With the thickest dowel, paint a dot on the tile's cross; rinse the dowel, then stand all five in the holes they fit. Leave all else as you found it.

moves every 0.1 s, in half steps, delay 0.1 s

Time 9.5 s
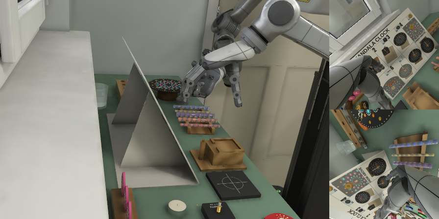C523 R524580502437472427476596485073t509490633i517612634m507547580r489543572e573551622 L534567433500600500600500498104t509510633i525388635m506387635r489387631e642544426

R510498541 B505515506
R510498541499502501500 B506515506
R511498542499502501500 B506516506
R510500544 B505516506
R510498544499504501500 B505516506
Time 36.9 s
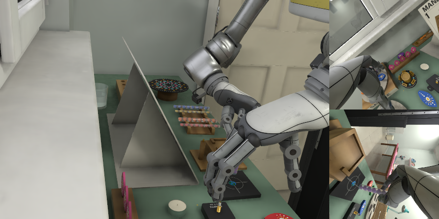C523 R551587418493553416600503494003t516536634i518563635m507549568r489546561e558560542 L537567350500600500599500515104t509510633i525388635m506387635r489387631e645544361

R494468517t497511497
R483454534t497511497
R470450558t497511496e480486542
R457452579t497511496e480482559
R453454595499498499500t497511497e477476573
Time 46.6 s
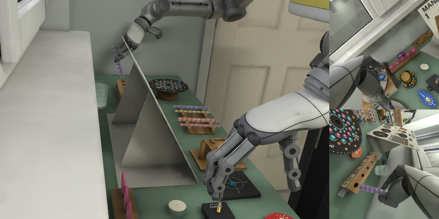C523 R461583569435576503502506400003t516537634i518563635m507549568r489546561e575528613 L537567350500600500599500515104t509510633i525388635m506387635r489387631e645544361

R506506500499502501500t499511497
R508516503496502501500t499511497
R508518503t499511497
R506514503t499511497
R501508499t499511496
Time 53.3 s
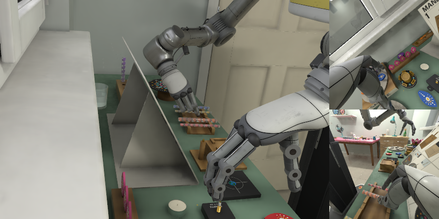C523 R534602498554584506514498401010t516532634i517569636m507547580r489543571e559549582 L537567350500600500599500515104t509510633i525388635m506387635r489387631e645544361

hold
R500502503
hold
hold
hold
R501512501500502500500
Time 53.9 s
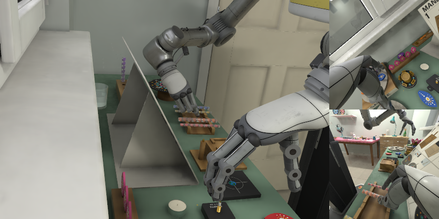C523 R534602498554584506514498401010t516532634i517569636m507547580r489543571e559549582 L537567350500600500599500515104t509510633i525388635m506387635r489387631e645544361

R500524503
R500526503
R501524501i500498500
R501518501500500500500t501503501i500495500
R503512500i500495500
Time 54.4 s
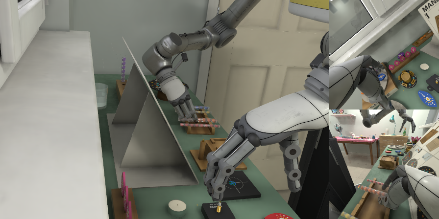C523 R533608498554584505513498401009t516532634i517568636m507547580r489543571e560550581 L537567350500600500599500515104t509510633i525388635m506387635r489387631e645544361

Rt500504500i500495500
R501502501t501505500i500495500
Rt501505500i501495500
Rt500502499i500497499
Rt500505498i501493497m500500499r500500499
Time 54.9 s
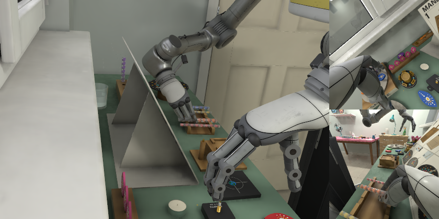C523 R533610498554584505513498401002t516537635i517562636m507547580r489543571e560550580 L537567350500600500599500515104t509510633i525388635m506387635r489387631e645544361

Rt501510497i502489496m500500496r500500497
Rt501512496i502489496
Rt501513496m500500497r500500497
Rt501512496m500500497r500500497
Rt501512496m500500497r500500497
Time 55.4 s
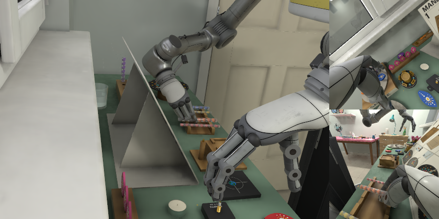C523 R533610498554584505513498401001t516537634i518561635m507547576r489543567e560551580 L537567350500600500599500515104t509510633i525388635m506387635r489387631e645544361

R501498501t501511496m500500497r500501497
R501496501t501511497i502489496m500500497r500501497
hold
Rt501511497m500500497r500501497
Rt501512496m500500497
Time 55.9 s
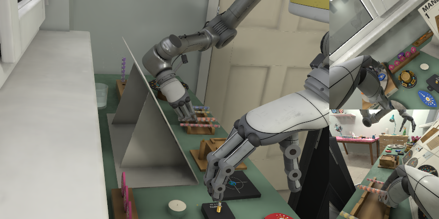C523 R533609498554584505513498401001t516537634i518561635m507548571r489544563e560550580 L537567350500600500599500515104t509510633i525388635m506387635r489387631e645544361

hold
R501492501t501512496m500501498r500502499
R501480501
R494468511500500506500
R479458527500500517500
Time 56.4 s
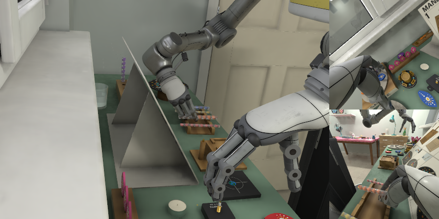C523 R533607498554584505513498401001t516537634i518561635m507549568r489547560e559550581 L537567350500600500599500515104t509510633i525388635m506387635r489387631e645544361

R460454545499500527500
R443452559499500533500
R435454571499500535500
R428454575499500538500
R425454578499500538500
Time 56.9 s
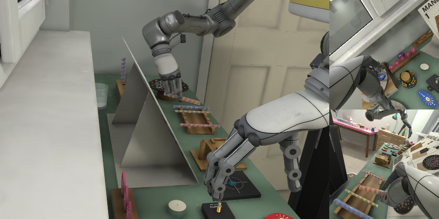C523 R518595513528596504513501401001t516537634i518561635m507549568r489547560e560542593 L537567350500600500599500515104t509510633i525388635m506387635r489387631e645544361

R423456579499500538500e510464544
R423460579500500540500
R423464579500500542500
R422466578500500542500
R421468579499500544500
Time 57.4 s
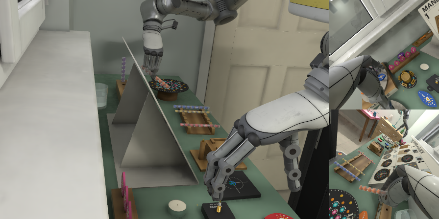C523 R495584534490599503512504401001t516537634i518561635m507549568r489547560e563532606 L537567350500600500599500515104t509510633i525388635m506387635r489387631e645544361

R422474578498500547500
R422480575498500552500
R426494565500500551500
R439510549500500548500
R453520535500500537500
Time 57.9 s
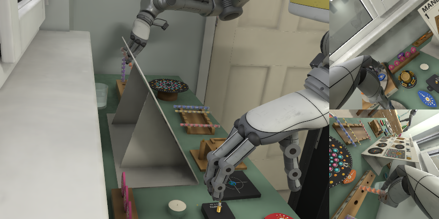C523 R471579553449586501510507401001t516537634i518561635m507549568r489547560e570527613 L537567350500600500599500515104t509510633i525388635m506387635r489387631e645544361

R465522527500502520500
R477518517500502508500e497516486
hold
hold
hold
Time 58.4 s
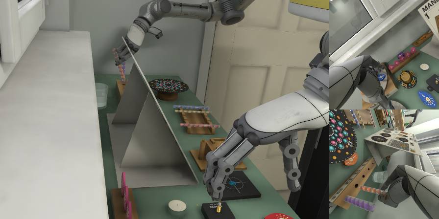C523 R464583558437578501508508401001t516537634i518561635m507549568r489547560e572531610 L537567350500600500599500515104t509510633i525388635m506387635r489387631e645544361

hold
hold
hold
R501500499
hold
hold
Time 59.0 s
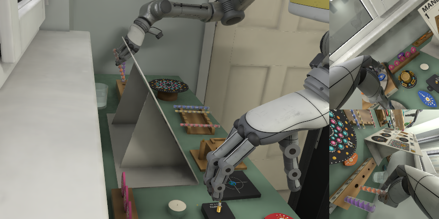C523 R464583557437578501508508401001t516537634i518561635m507549568r489547560e572532610 L537567350500600500599500515104t509510633i525388635m506387635r489387631e645544361

hold
R507506501
R508516503499500501500
R508518503
R506514503
R503508500
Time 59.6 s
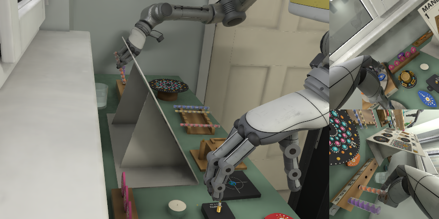C523 R465586558437578501508508401001t516537634i518561635m507549568r489547560e574533610 L537567350500600500599500515104t509510633i525388635m506387635r489387631e645544361

R500504497
R497502497
R497502497
R501500499499500504500
R507498501497500508500t504511497
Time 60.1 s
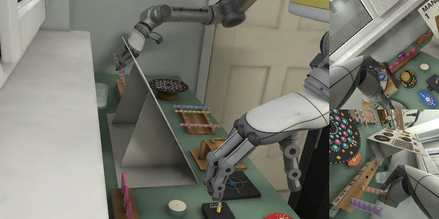C523 R464588557437577501508507401001t516537634i518561635m507549568r489547560e573533609 L537567350500600500599500515104t509510633i525388635m506387635r489387631e645544361

R514500506493500516500t504511497
R518500507491500523500t504512497
R523500509491500525500t504512497
R524500507490500524500t504512497
R523502509490500524500t504511496
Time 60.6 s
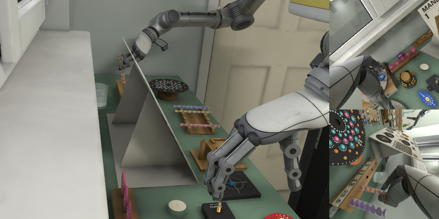C523 R468588559424565496507502400001t516537634i518561635m507549568r489547560e583536610 L537567350500600500599500515104t509510633i525388635m506387635r489387631e645544361

R521504507491500523500t504511496
R514502506496500516500t504511496
Rt504511497
Rt504511497
Rt504511497
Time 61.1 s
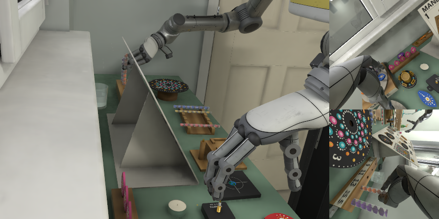C523 R471588560416554493507498400001t516537634i518561635m507549568r489547560e591538610 L537567350500600500599500515104t509510633i525388635m506387635r489387631e645544361

R503500500t504512497
R503508500t504512497
R503518500t504512497
R501522499t504511497
R501524499t503509497i500492497
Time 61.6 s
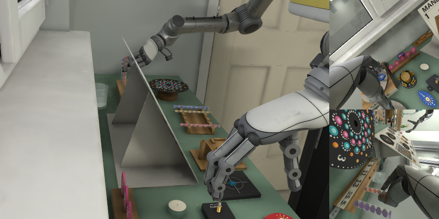C523 R471591560416555493507498400001t516537634i518561635m507549568r489547560e591539609 L537567350500600500599500515104t509510633i525388635m506387635r489387631e645544361

R501518501t501503499i500497499
R501512501t500499500i501500500
Ri501501500
R503500500
Rt500499500i500501500
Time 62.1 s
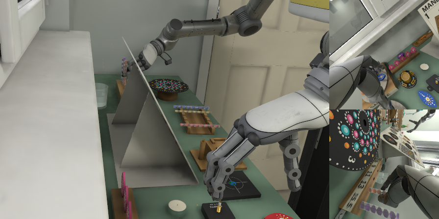C523 R471595560416554493507498400004t516536634i518563636m507549568r489547560e591540607 L537567350500600500599500515104t509510633i525388635m506387635r489387631e645544361

Rt499497500i499503500
Rt499496500i499504500
Rt500498500m500500502r500499503
Ri499502500m500497505r500499505
R506498500t500501500m500500506r500499506
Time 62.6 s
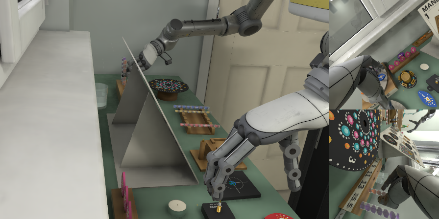C523 R471595560416555493507498400009t516532634i517567636m507548569r489546562e591540607 L537567350500600500599500515104t509510633i525388635m506387635r489387631e645544361

R516496501m500498505r500499506
R524494501501500496500m500500507r500498505
R528494500501498482500r500498504
R533496496503498469500
R537496486504498456500m500501502
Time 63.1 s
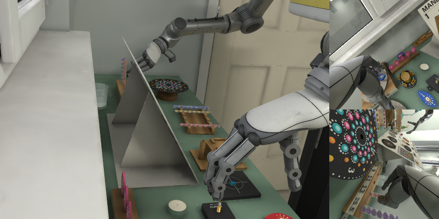C523 R476594560422562493508498400008t516533634i517568636m507547579r489544570e593538610 L537567350500600500599500515104t509510633i525388635m506387635r489387631e645544361

R545494472504498445500
R557492461506498438500
R567492451507496436500
R574492444506496435500e446486500
R578494442506496435500e445494490
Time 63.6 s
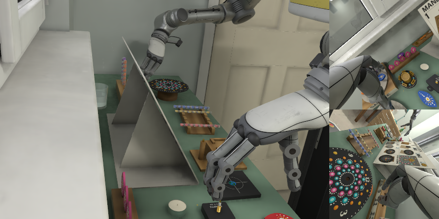C523 R492594551464593497509500400008t516533634i517568636m507547580r489543571e583530615 L537567350500600500599500515104t509510633i525388635m506387635r489387631e645544361

R581498439506496435500
R584502437504496434500
R585510435504496434500
R581516439504496436500
R571522446504498442500
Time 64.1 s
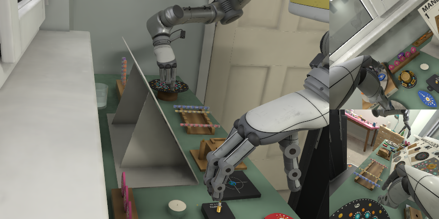C523 R517596535522598502512500401008t516533634i517568636m507547580r489543571e569531610 L537567350500600500599500515104t509510633i525388635m506387635r489387631e645544361

R561526456504498451500
R547526468501498465500
R531522477500498477500
R517512489
R506502497500500497500
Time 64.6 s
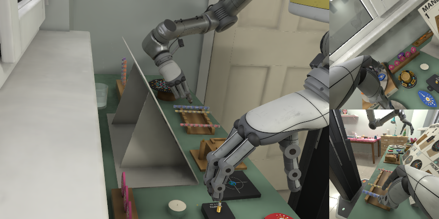C523 R531602525554584506513498401008t516533634i517568636m507547580r489543571e563538600 L537567350500600500599500515104t509510633i525388635m506387635r489387631e645544361

hold
hold
R501512501
R501524501500502500500
R501528501
R501524501t500502500i500498500
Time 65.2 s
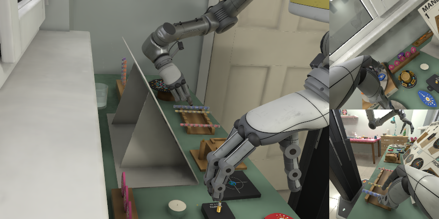C523 R531605525554584505513498401008t516533634i517568636m507547580r489543571e563539598 L537567350500600500599500515104t509510633i525388635m506387635r489387631e645544361

R501518501t501505500i501495500
R501512501t501505500i501495500
Rt501505500i501494500
Rt501504500i500495500
Rt500502499i500498499
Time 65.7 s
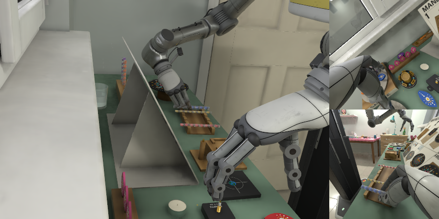C523 R531610526554584505512498401001t516538635i518563636m507547580r489543571e563541597 L537567350500600500599500515104t509510633i525388635m506387635r489387631e645544361

Rt501506498i501494498m500500499r500500499
Rt501510496i502490496m500500496r500500497
Rt501512496i502489496
Rt501512497i502488496m500500497r500500497
R503488500t501511497i501489496m500500497r500500497
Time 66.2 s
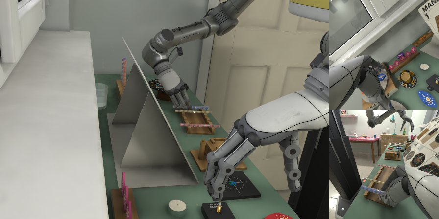C523 R531610526554584505512498401000t517539634i518561635m507548577r489543568e563541597 L537567350500600500599500515104t509510633i525388635m506387635r489387631e645544361

R499472501500500503500t501511496m500500497r500500497
R487458510500500508500t501511496m500500497r500500497
R473448521499500516500t501511496m500500497r500501497
R455442531497498525500t501511496m500500497r500501497
R438440539499498535500t501511496m500500497
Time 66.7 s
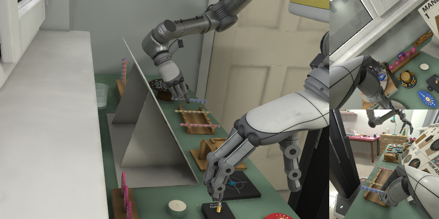C523 R527601528549587505512499401000t517539634i517561635m507548572r489544564e563537601 L537567350500600500599500515104t509510633i525388635m506387635r489387631e645544361

R425442544499498541500t501511497m500500497r500501498
R418446545496498544500t501512497m500501497
R414454544496496547500t501512497r500502499
R412460542497496548500t501512496
R408466538498498549500t501512496
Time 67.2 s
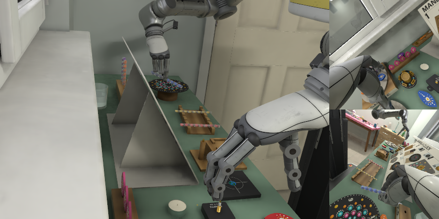C523 R505587539512599503515501401000t517539634i517561635m507549568r489546561e563526610 L537567350500600500599500515104t509510633i525388635m506387635r489387631e645544361

R405474535497498551500t501512496
R407484528498498552500t501511496
R411492521497498554500t500511496
R424502514497498551500t500511496e517532486
R441510508497498545500t500511496
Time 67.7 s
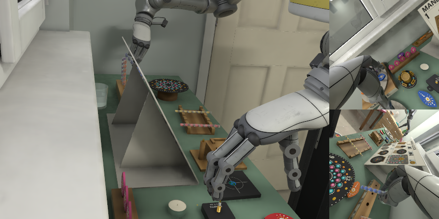C523 R477581547466594500516506401000t517539634i517561635m507549568r489547560e564525611 L537567350500600500599500515104t509510633i525388635m506387635r489387631e645544361

R460514503499498535500t500511497
R477512500500498525500t500511497
R492508497500500514500t500512497
R499504499t500512496
Rt500512496
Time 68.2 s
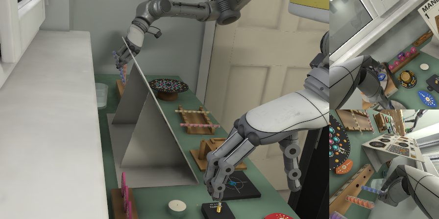C523 R466583548441581498515508402000t517539634i517561635m507549568r489547560e568532608 L537567350500600500599500515104t509510633i525388635m506387635r489387631e645544361

Rt500512496
R503502500t500511496
R507510501499500501500t500511496
R510516504t500511496
R508518503t500512496
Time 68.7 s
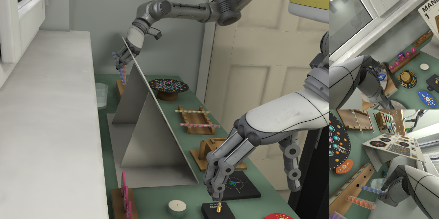C523 R466584548441580498515508401000t517539634i517561635m507549568r489547560e568532608 L537567350500600500599500515104t509510633i525388635m506387635r489387631e645544361

R506514500t500512496
R501508499t500511497
R499504499t500511497
R499502499t500512496
R499500499t500512496
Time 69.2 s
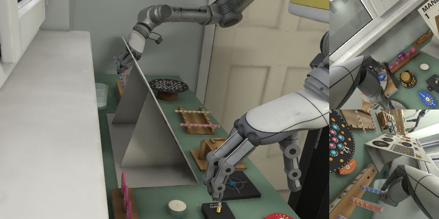C523 R467588548441580497515508401000t517539634i517561635m507549568r489547560e569534607 L537567350500600500599500515104t509510633i525388635m506387635r489387631e645544361

R501500501499500504500t500512496
R506500503496500510500t500511496
R516500504493500518500t500511496
R521500507490500524500t500511496
R525500509490500527500t500511497
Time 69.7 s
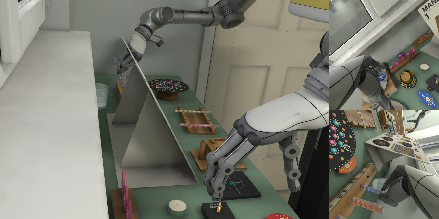C523 R467588548435576495514506401000t517539634i517561635m507549568r489547560e574535608 L537567350500600500599500515104t509510633i525388635m506387635r489387631e645544361

R525500509490500527500t500511497
R525504509490500527500t500512497
R523504509491500525500t500512496
R516502504496500516500t500512496
R506500503499500507500t499512496
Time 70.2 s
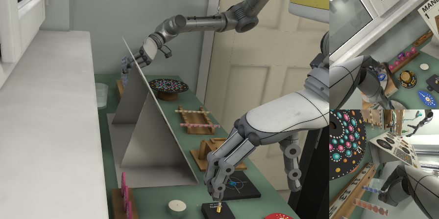C523 R473588550419557489514501401000t517539634i517561635m507549568r489547560e588537610 L537567350500600500599500515104t509510633i525388635m506387635r489387631e645544361

Rt499511496i502489496
Rt499511496
R503500500t499511496
R503508500t499512496
R503518500t499512496
